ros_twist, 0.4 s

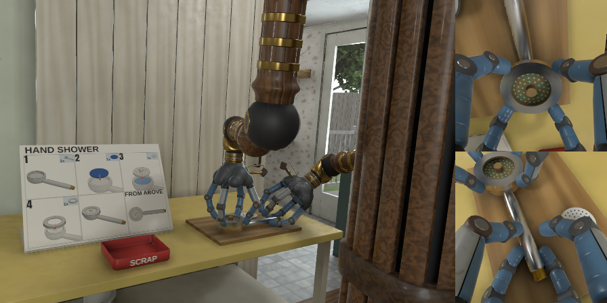R 574 6 45, 10 76 -64, 64 -55 -54, 40, tips 0 -30 179, 30 0 179, 0 30 179, -30 0 179. L 534 158 59, -1 0 -100, -67 -74 0, 86, tips 0 53 178, 53 1 178, 0 -53 178, -53 0 178. Camera -520 546 416, 94 -32 -13, -32 -95 6

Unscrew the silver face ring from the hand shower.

right_twist: {linear: {x: 0.000, y: 0.000, z: 0.000}, angular: {x: 0.00, y: 0.00, z: 0.00}}
right_gripper: {position: 0.025}
right_thumb: {thumb_x: 0.000, thumb_y: 0.000, thumb_z: 0.000}
right_index: {index_x: 0.000, index_y: 0.000, index_z: 0.000}
right_middle: {middle_x: 0.000, middle_y: 0.000, middle_z: 0.000}
right_ring: {ring_x: 0.000, ring_y: 0.000, ring_z: 0.000}
left_twist: {linear: {x: 0.000, y: 0.000, z: 0.000}, angular: {x: 0.01, y: -0.02, z: 1.77}}
left_gripper: {position: 0.071}
left_thumb: {thumb_x: 0.000, thumb_y: 0.000, thumb_z: 0.000}
left_index: {index_x: 0.000, index_y: 0.000, index_z: 0.000}
left_middle: {middle_x: 0.000, middle_y: 0.000, middle_z: 0.000}
left_ring: {ring_x: 0.000, ring_y: 0.000, ring_z: 0.000}
